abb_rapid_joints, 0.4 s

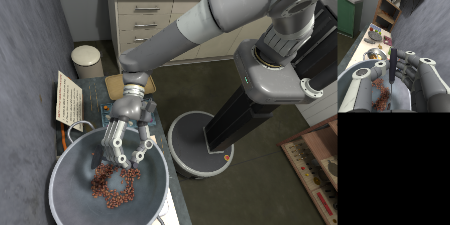R joints -35 49 -30 103 -42 -98 129, 621 372 440, 11 94 -32, 88 6 46, 10, tips 0 -19 176, 30 14 177, 0 14 177, -30 13 177. Torso joints 955. Base. Camera 615 505 950, -21 -47 -86, -98 11 18
MoveAbsJ [-35.5,49.1,-30.3,103.2,-42.0,-97.9,128.7], vmax, fine, tool0;
g_MoveTo 9.6;
Set_thumb [0.0,-19.3,175.8];
Set_index [30.3,14.4,177.0];
Set_middle [0.0,13.6,176.7];
Set_ring [-30.3,13.2,177.4];
Set_torso [954.8];
Set_base [0.0,0.0,0.0];

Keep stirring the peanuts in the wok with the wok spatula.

MoveAbsJ [-34.4,49.5,-25.4,107.7,-37.4,-100.2,130.8], vmax, fine, tool0;
g_MoveTo 0.0;
Set_thumb [0.0,7.5,163.2];
Set_index [30.3,-0.5,170.5];
Set_middle [0.0,-6.3,166.9];
Set_ring [-30.3,-0.2,172.1];
